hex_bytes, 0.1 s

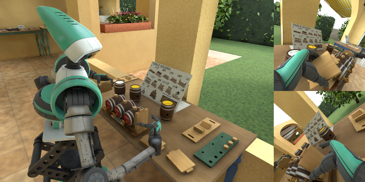R 65 608 846, -61 11 78, 79 0 62, 96, tips 15 -12 123, 24 104 125, 6 106 126, -10 40 66, -22 40 59. L -225 559 1214, 39 54 -75, -92 23 -31, 86, tips 14 8 124, 21 -93 125, 4 -93 125, -13 -93 121, -28 -89 109. Base. Camera 712, 1 44 90, 100 -2 0

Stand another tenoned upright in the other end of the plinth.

80080080080080080000080080080080080080080080080080080080080080080083C7E685D86C8A1786436800800800800800800800800800800800800800800800800800800
